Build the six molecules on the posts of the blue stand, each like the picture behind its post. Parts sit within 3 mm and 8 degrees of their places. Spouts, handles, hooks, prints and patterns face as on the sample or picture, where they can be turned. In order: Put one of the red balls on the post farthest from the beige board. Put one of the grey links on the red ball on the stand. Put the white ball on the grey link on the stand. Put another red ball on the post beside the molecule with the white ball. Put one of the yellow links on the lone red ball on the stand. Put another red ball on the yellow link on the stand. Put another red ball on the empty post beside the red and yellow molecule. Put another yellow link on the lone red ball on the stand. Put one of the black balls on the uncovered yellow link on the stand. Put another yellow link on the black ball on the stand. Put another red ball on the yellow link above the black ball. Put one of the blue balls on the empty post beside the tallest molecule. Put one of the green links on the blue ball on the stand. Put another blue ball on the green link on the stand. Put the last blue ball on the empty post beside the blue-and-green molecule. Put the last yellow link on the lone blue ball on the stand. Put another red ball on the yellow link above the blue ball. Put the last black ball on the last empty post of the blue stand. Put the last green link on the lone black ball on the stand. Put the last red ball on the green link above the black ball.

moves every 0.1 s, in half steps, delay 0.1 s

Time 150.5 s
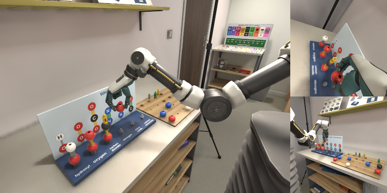C528 R467582390501600500402501479030t515525624i524569625m506570625r490543555l478541551e555566367

R445482465501496502500
R464490475
R480496485
R491496492
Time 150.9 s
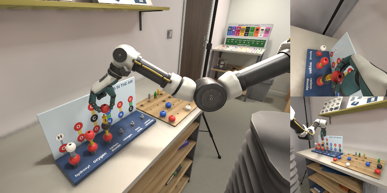C528 R455579383501600500403501475030t515525624i524569625m506570625r490543555l478541551e548555365

hold
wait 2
R502498496
hold
R503496495
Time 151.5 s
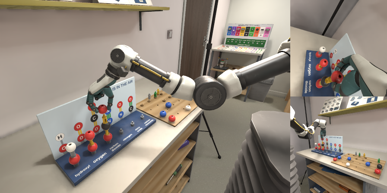C528 R454579383500600500403500476030t515525624i524569625m506570625r490543555l478541551e547554365

R503496495
hold
hold
hold
R503502497
